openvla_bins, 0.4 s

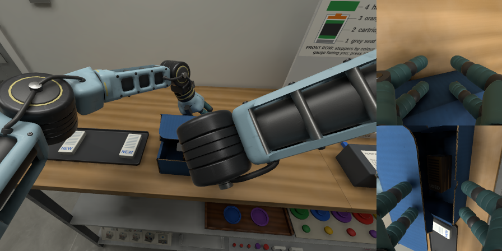R 42 59 415, 7 15 99, -9 98 -15, 57, tips 19 -39 130, 19 34 131, -19 34 131, -19 -36 131. L 47 -12 646, 39 60 70, 92 -16 -37, 26, tips 19 21 131, 19 -21 131, -19 -21 131, -19 21 131. Base. Camera 1349, 0 -72 -70

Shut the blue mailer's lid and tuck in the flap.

131 88 128 139 128 128 119 128 132 129 128 128 128 128 128 128 128 132 128 128 128 128 128 128 128 58 128 128 128 128 128 128 128 128 128 128 128 128 128 128 128
